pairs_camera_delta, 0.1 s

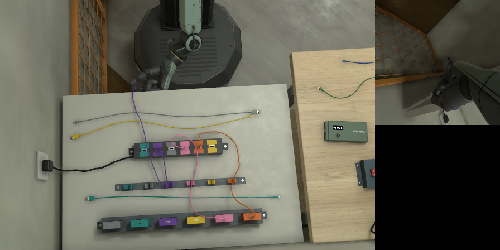R -196 -147 1527, -95 24 -18, 15 89 42, 0, tips 20 48 148, 22 66 150, 8 54 75, -14 52 67. Base. Camera 2269, 0 -20 -98

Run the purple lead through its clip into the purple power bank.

position x=-1 y=-1 z=+3 grip=+1 thumb thumb_x=+3 thumb_y=+12 thumb_z=-4 index index_x=+2 index_y=-12 index_z=-4 middle middle_x=+0 middle_y=+0 middle_z=+0 ring ring_x=+0 ring_y=+0 ring_z=+0 | base forward=+0 left=+0 turn_left=+0.0
